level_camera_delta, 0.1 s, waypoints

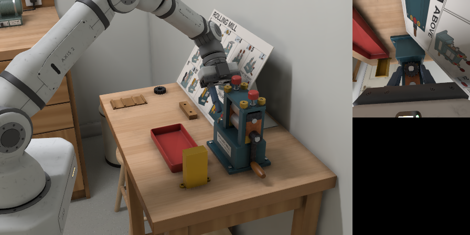R 131 582 1083, 23 70 -68, 95 0 32, 48. Base. Camera 1551, -1 49 87, 100 3 0

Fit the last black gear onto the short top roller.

R467485574515497514506 B501500500
